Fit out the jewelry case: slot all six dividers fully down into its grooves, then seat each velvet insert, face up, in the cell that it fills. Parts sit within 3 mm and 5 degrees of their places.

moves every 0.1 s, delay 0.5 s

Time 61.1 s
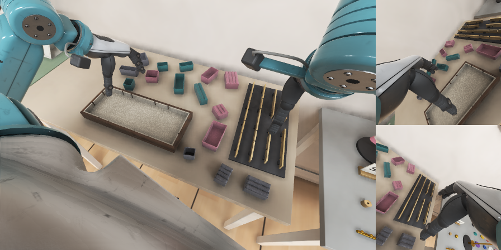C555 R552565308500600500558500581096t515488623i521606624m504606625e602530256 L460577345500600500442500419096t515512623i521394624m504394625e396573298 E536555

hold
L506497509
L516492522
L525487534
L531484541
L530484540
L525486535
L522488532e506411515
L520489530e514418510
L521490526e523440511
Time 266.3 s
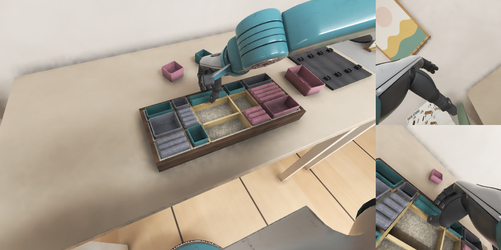C553 R517580341498600502464497593035t515519625i521569626m504570626e598514314 L402501281478582553530557424096t515512623i521394624m504394625e385505179 E478554

hold
R500500500
R497500503t500505500i500495500m500496500
R487500517502495501500t500510500i500490500m500491500e487497505
R476500533503491501500t500504499i500497499m500498499
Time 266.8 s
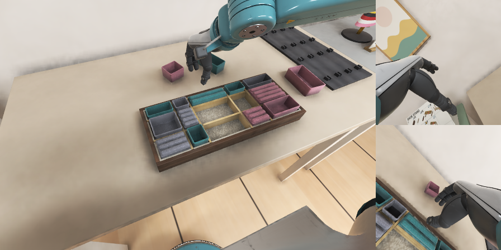C553 R510572350496600504454495588045t515517625i521577626m504576626e595511315 L402501281478582553530557424096t515512623i521394624m504394625e385505179 E478554

R470502541504489501500t500508499i500495499m500497499
R470504541504488502500t500503500i500495500m500495500
R477509532503490502500i500496500m500496500
R485512522502493502500t500503500i500497500m500496500
R492509511502496501500t500504499i500497499m500499499
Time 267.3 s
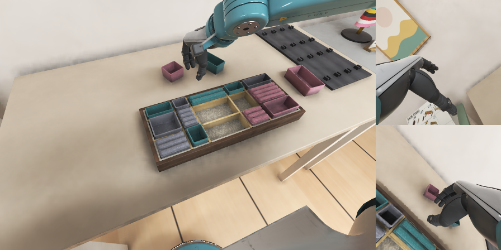C553 R507572353496600505451493587036t515521625i521572626m504572626e592511316 L402501281478582553530557424096t515512623i521394624m504394625e385505179 E478554

Rt500501500i500499500m500498500
Rt500501500i500498500m500499500
R501500500500500501500t500506499i500496499m500498500
Rt500501500i500499500m501500500
Rt499499500i500502500
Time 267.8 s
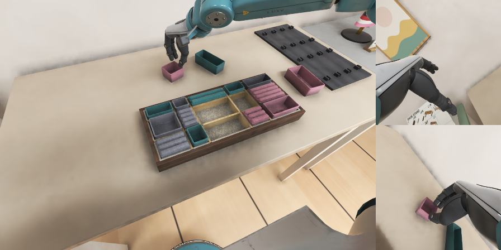C553 R494576372492599509436488576023t516528624i521565625m504566625e580515322 L402502281478582553530557424096t515512623i521394624m504394625e385505179 E478554

R499502500t499499501i500500501m500498501
R500514500t500503500i500497500m500496500
R500527500t500504500i500496500m500495500
R501527499t500504500i500495500m500494500
R500518500t500503500i500496500m500495500
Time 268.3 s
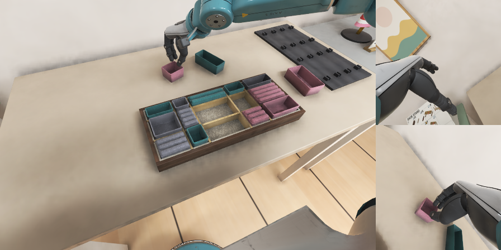C553 R494576372491599510436487575017t516531624i521562625m504565625e580515323 L402502281478582553530557424096t515512623i521394624m504394625e385505179 E478554

R500508500t500503500i500495500m500495500
Rt500503500i500495500m500495500
Rt500503500i500495500m500495500
Rt500504500i500495500m500496500
Rt499500500i500498500m500499500
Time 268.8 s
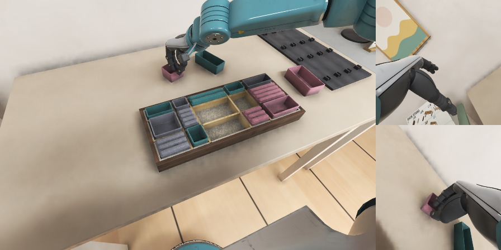C553 R494586372491599510436487575009t515534624i521559625m504559626e579520324 L402502281479582553530557424096t515512623i521394624m504394625e385505179 E478554

Rt500507497i499495497m500498498
Rt501514495i499491496m500495497
R500499500t502519492i499489494m500494496
R500491500500501500500i499489495e498492499
R500482500500503500500t502518493m500494497
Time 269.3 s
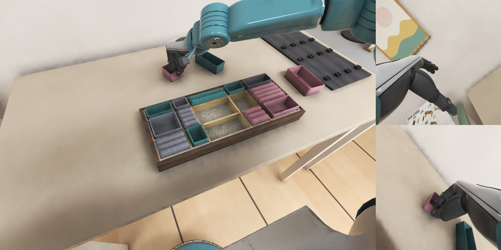C553 R494587372491599510436487575000t515537625i521553626m504553626e579521324 L402502281478582553530557424096t515512623i521394624m504394625e385505179 E478554

R501474498500512500500t502517494i499488495
R504471496500521500500
R508471492500526500500
R512474488500527499500
R517482483500527499500
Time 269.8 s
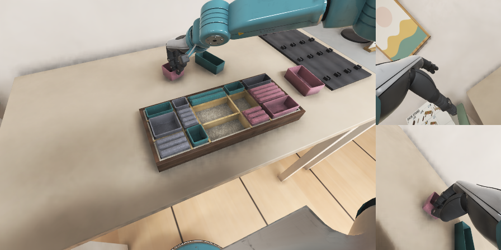C553 R494584372491599510437487576000t515539623i520552625m504552625e579520324 L402502281478582553530557424096t515512623i521394624m504394625e385505179 E478554

R521489480500527500500e496484495
R524495479500527500500
R524498479499527499500
R524501478499527499500
R524501478500526499500
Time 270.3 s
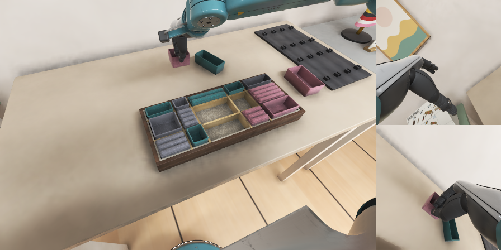C553 R498571368496599513472487595000t515539624i520552625m503552625e578511322 L402502281478582553530557424096t515512623i521394624m504394625e385505179 E478554

R525501478500526499500
R525501478499527499500
R524501478499527499500
R524501479499527499500e493492498
R524501479499527499500e492486495
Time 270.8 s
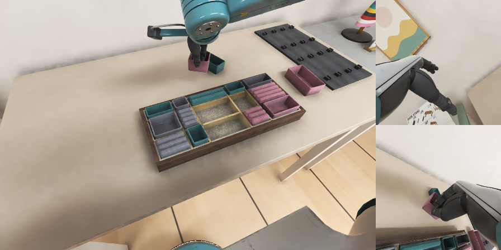C553 R511568357502599513520487597000t515539624i520552625m503552625e576505320 L402501281478582553530557424096t515512623i521394624m504394625e385505179 E478554

R524501478499527499500e495484494
R524503478499527500500e496487494
R523506480499527500500e500493497
R518509485499523499500
R512511490499517499500
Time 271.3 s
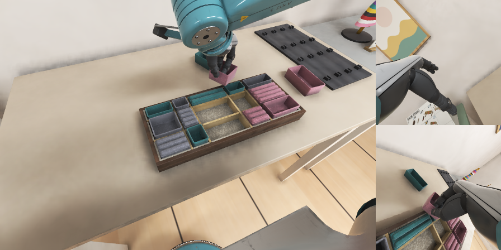C553 R524568346508599511563486577000t515539624i520552625m503552625e574503320 L402501281478582553530557424096t515512623i521394624m504394625e385505179 E478554

R506508495499509500500
R502503498
hold
hold
R499508500499499498500
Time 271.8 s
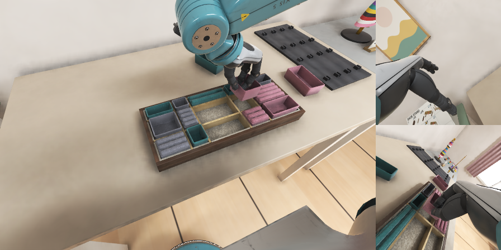C553 R535571336512599506590487542000t515539624i520552625m503552625e572499318 L402502281478582553530557424096t515512623i521394624m504394625e385505179 E478554

R499516501499498497500
R500519501
R500518500500499499500
R500516500
R500514500
R500508500t501517493
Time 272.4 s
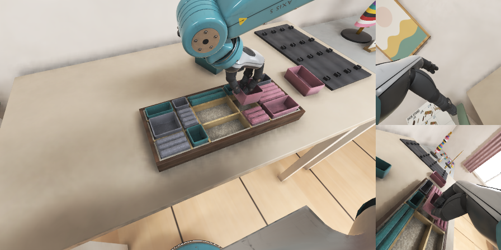C553 R536574335513599505592486538000t515539624i520552625m503552625e571501319 L402502281478582553530557424096t515512623i521394624m504394625e385505179 E478554

R500503500
hold
hold
R500502500t501508497i500493497m501497498
R500503500t501500500i500499500m500499500
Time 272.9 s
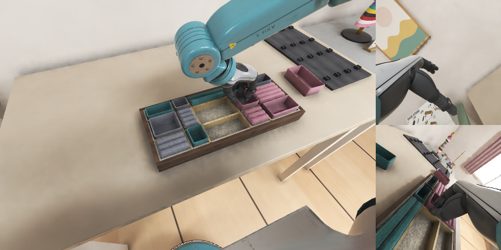C553 R536583336515599504591484539000t515539624i520552625m503552625e568506322 L402502281478582553530557424096t515512623i521394624m504394625e385505179 E478554

Rt500499500i500501500m500501500
R499501499t500498500i500501500m500501500
R499496499t500497500i500502499m500502499
R500489500t500497500i500502499m500503499
R503480501500501500500t500491501i500510500m500510500
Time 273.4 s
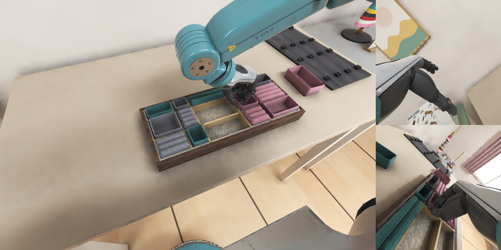C553 R536583336515599505591484539000t515539623i520553625m504553625e568506322 L402502281478582553530557424096t515512623i521394624m504394625e385505179 E478554

R508475504
R524479512500501501500t500495501e529488489
R540487519500502502500i501502500
R549494523500502502500t501500500
R550499524500502501500
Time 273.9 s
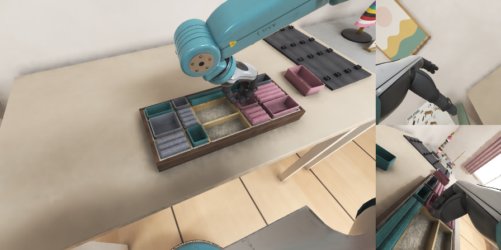C553 R536580335515599504591485540005t515536623i520556625m503556625e569505321 L402502281479582553530557424096t515512623i521394624m504394625e385505179 E478554

R550500524500502501500m501500500
R550500524500502501500
R550500524500502501500
R549500524500502501500e535524483
R549500524500501501500e533529483
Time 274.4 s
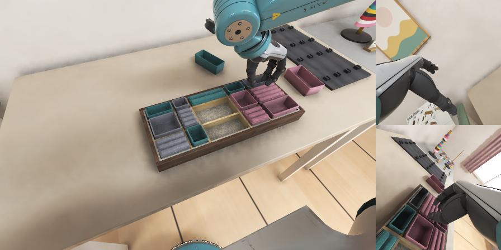C553 R553572344512599504592487537020t515530625i521564625m503564625e586502316 L402502281479582553530557424096t515512623i521394624m504394625e385505179 E478554

R550500524500502501500e528529484
R551501524501502501500
R549503523501502501500
R538508518e511514492
R526513512501501500500e506512496
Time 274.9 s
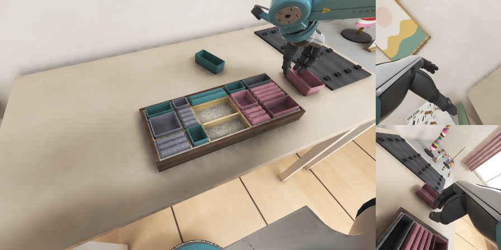C553 R576572355510600502594490534020t515530624i521564625m504564625e607511307 L402502281479582553530557424096t515512623i521394624m504394625e385505179 E478554

R513510507e503507499
hold
R499500500500500500500
R499500500
hold
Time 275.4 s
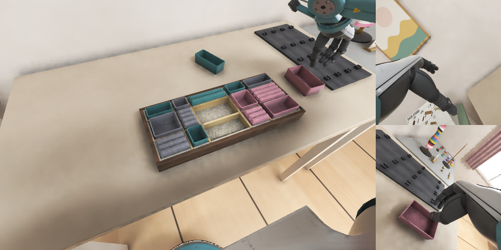C553 R602575367507600501595493531020t515530624i521564625m504564625e618523300 L402501281478582553530558424096t515512623i521394624m504394625e385505179 E478554

R500502500t500503500i500498500m500497500
R499514500t500505500i500496500m500495500
R499526500t500505500i500496500m500495500
R499525500t500505500i500495500m500495500
R500517500t500505500i500495500m500495500
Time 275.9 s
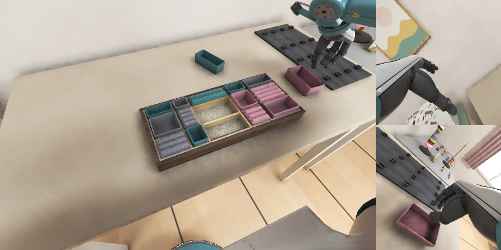C553 R604576368507600502595493530020t515530624i521564625m504564625e618524300 L402502281478582553530557424096t515512623i521394624m504394625e385505179 E478554

R500509499t500505500i500495500m500495500
Rt500505500i500495500m500495500
Rt500505500i500495500m500495500
Rt500501499i500498499m500499499
Rt500509497i499496498m500497498
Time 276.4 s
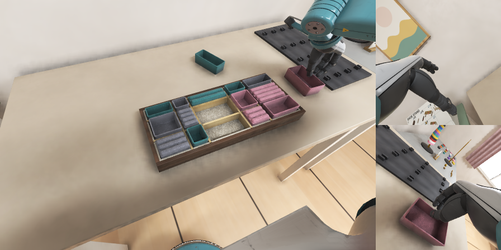C553 R604585368507600501595493530008t516536625i521559625m504558625e618526300 L402502281478582553530557424096t515512623i521394624m504394625e385505179 E478554

R500499500t501516493i499492496m500495497
R500491501t502520492i499489495m500494497
R499480500501502500500
R493466496501510500500i499488495m500493496
R485457492500519500500
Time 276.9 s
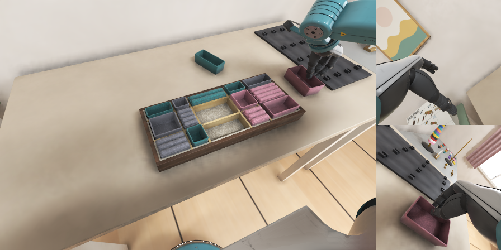C553 R604587368507600502595493530000t515539625i521554625m504554626e618526301 L402502281478582553530557424096t515512623i521394624m504394625e385505179 E478554

R471465485499523500500m501493497
R458479478499524501500e472473519
R452491474499524500500e468467518
R452496472500525499500e465466516
R452499471500525500500e464474516
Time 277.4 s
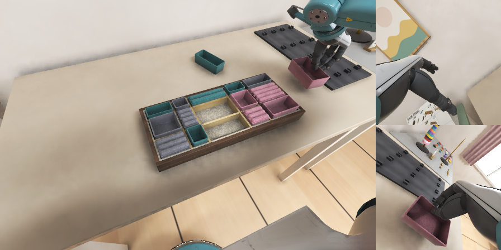C553 R602576367507600502598493521000t515541624i521553625m504553625e617525301 L402502281478582553530557424096t515512623i521394624m504394625e385505179 E478554

R451500472499524500500e465482515
R450500472499524501500e466489515
R450500472499524501500e469493513
R451500472499524501500e471495511
R451500472499524501500e470496510
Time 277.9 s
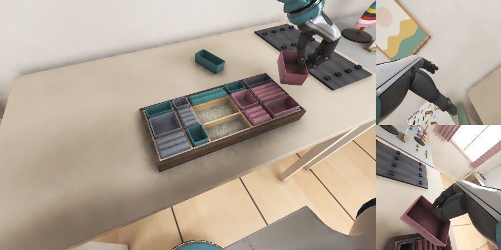C553 R580568355507600499597493478000t516541624i521553625m505553625e603511310 L402501281478582553530557424096t515512623i521394624m504394625e385505179 E478554

R450501472499525500500
R450501472499525500500
R451501472499524501500
R453503473500523501500
R462508478500520501500e483499503
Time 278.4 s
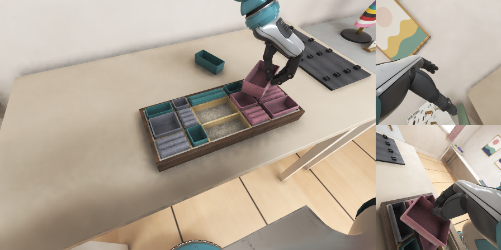C553 R554569340506600497579493440000t516541624i521553625m505553625e587505317 L402502282478582553530557424096t515512623i521394624m504394625e385505179 E478554

R474512485499516501500
R487509492499509501500
R495504497
hold
hold
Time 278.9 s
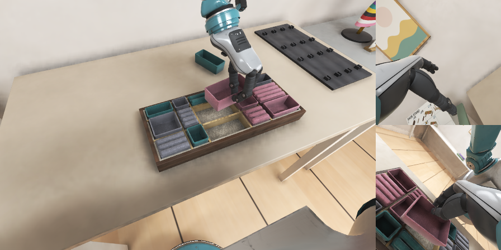C553 R530569326504600495548493412000t516541624i521553625m505553625e573503320 L402501281478582553530557424096t515512623i521394624m504394625e385505179 E478554

R500508500501500502500
R499516500501499503500
R499519500
R499518500
R500516500e501512505
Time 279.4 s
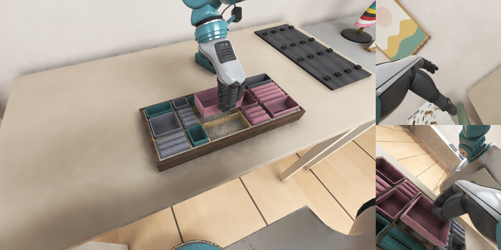C553 R525572323503600494538493408000t516541624i521553625m505553625e570504321 L402502281478582553530557424096t515512623i521394624m504394625e385505179 E478554

R500514500501499500500e502513504
R501508500e501509503
hold
hold
R500501500
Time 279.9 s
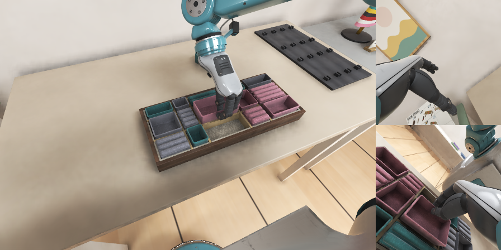C553 R524580323500600494539495408000t516541624i521553625m505553625e570507322 L402502281479582553530557424096t515512623i521394624m504394625e385505179 E478554

hold
Rt502517493i499490496m500494497
R500502500t501508498i499496499m500497499
Rt500499500i500501500m500501500
hold
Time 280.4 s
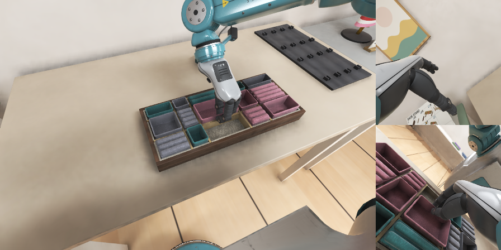C553 R524583323500600495540495408000t516541624i521553625m505553625e571511323 L402502281478582553530557424096t515512623i521394624m504394625e385505179 E478554

R500502501t500499499i500502499m500502500
R500497501t500499500i500502500m500503501
R500491501t500497500i500504500m500505501
R500483501500498500500t500491500i500509501m500510501
R500478503500495500500
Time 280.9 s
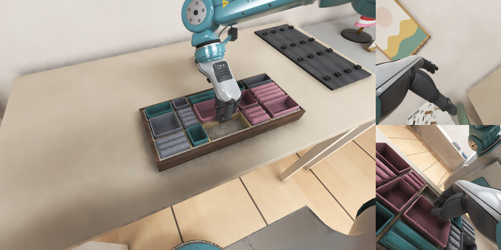C553 R524583323500600495540495408000t516539625i521554625m505553625e571511323 L402502281478582553530557424096t515512623i521394624m504394625e385505179 E478554

R500479512500487500500
R500484525500479499500
R500491533500475499500
R501496536500474499500m499500500
R501499536500473499500
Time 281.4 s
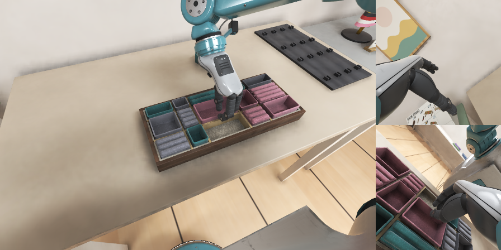C553 R524578323500600495542495409014t516533624i521561625m505561625e571509323 L402502281478582553530557424096t515512623i521394624m504394625e385505179 E478554

R501501537500473499500e479502500
R501501537501473500500
R501500537501473500500
R501501537501473499500
R501501537501473499500
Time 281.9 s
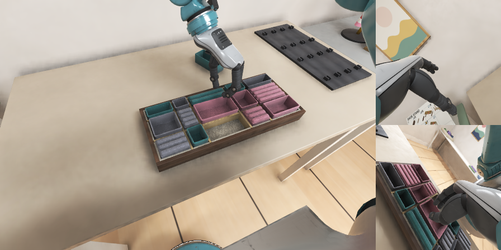C553 R525572336502600495570495429021t516529624i521564626m504565626e563509323 L402502281478582553530557424096t515512623i521394624m504394625e385505179 E478554

R501500537502473500500
R501500537502473500500
R501501537501473500500
R501501537501473500500
R501501538501473500500
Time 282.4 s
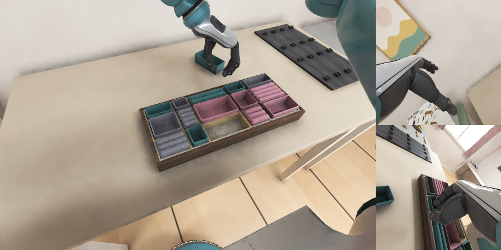C553 R525572357506600497597494475021t516529624i521564626m504565626e554511324 L402502281478582553530557424096t515512623i521394624m504394625e385505179 E478554

R502500538501473500500
R502502537501473500500
R501504537502473500500
R501508530502476500500
R501512520501481500500e513509503
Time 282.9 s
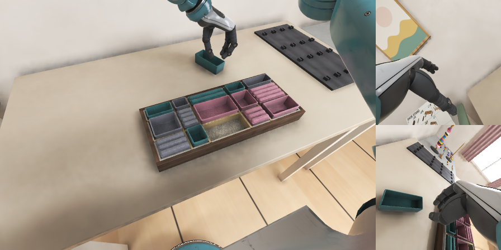C553 R526572376506600500597494522021t516529624i521564626m504565626e552512324 L402502281478582553530557424096t515512623i521394624m504394625e385505179 E478554

R501510511501488501500
R500505505
hold
hold
R500515500t499501500i500498500m500498500
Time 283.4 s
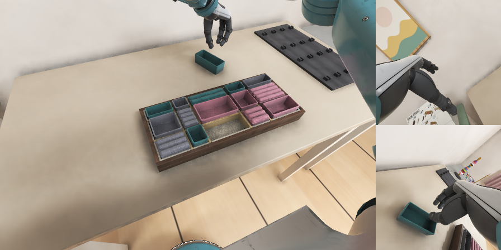C553 R526574393506600503580493560021t516529624i521564626m504565626e554514325 L402502281478582553530557424096t515512623i521394624m504394625e385505179 E478554

R500528500t499505500i500494500m500494500
R500528500
R499518500t500504500i500494500m500494500
R500508500t500504500i500494500m500494500
R500503500t500504500i500494499m500494499
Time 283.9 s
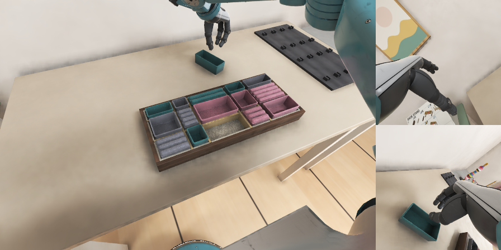C553 R526576396505600505573493568021t516529624i521564626m504565626e557516325 L402502282479582553530557424096t515512623i521394624m504394625e385505179 E478554

Rt500504500i500494499m500494499
Rt500504500i500496500
Rt500501500i499500500m501500500
Rt501508497i499496498m501498499
Rt502515494i499491495m501496497
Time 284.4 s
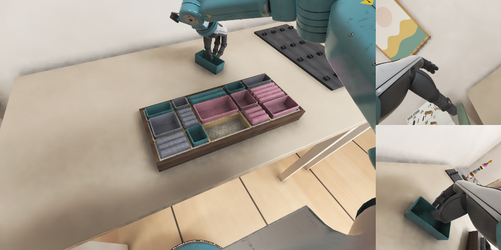C553 R526587396505600505573493568007t515534624i521557626m504557626e556521326 L402502282479582553530557424096t515512623i521394624m504394625e385505179 E478554

R500499500t502519492i499488494m500494496
R500492500t502517493m500494497
R500482499500502500500
R500471496500510499500
R500464492500519499500
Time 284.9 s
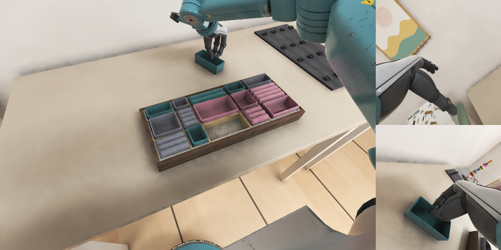C553 R526587396505600505573493568000t515537624i521552625m504553625e556521326 L402502282478582553530557424096t515512623i521394624m504394625e385505179 E478554

R500466481500524500500
R501474470500525500500
R502485462499525500500
R501494459499525500500
R502499458499526500500
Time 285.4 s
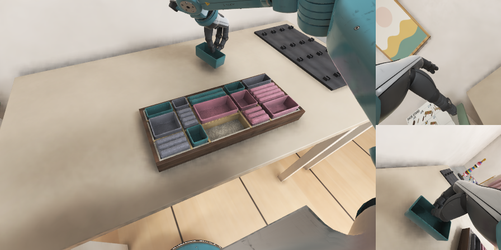C553 R526578395506600504579493561000t515539623i520552624m504552625e555518326 L402502282478582553530557424096t515512623i521394624m504394625e385505179 E478554

R502500457499526499500e504493498
R502501456499525499500e504489497
R502501456499525500500e506490498
R503500457499526500500e510491498
R502500457499526500500e511492497 Le500500499
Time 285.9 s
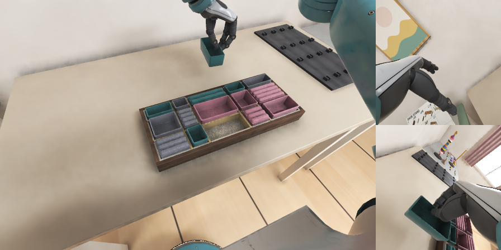C553 R527569377506600502598494520000t515539623i520552624m504552625e553513324 L402502282478582553530557424096t515512623i521394624m504394625e385505179 E478554

R502501457499525500500e513494498
R502501457499525500500e515494498
R502500456499526500500
R502500456499526500500
R503501457499526500500
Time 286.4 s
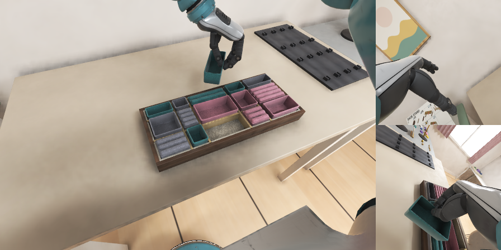C553 R528568355507600499596493474000t515539623i520552624m504552625e556508323 L402502281478582553530557424096t515512623i521394624m504394625e385505179 E478554

R503501457499525500500
R502502456499525501500
R502505458499525501500
R502509467498522500500
R501512478498516500500t501516494m500494497
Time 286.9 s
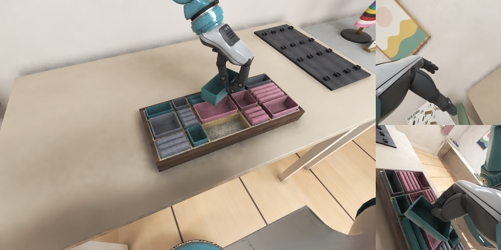C553 R529569332506600497575494434000t515539623i520552624m504552625e565504321 L402502282479582553530557424096t515512623i521394624m504394625e385505179 E478554

R500509489499509501500
R500503496
hold
hold
R501508500500499501500
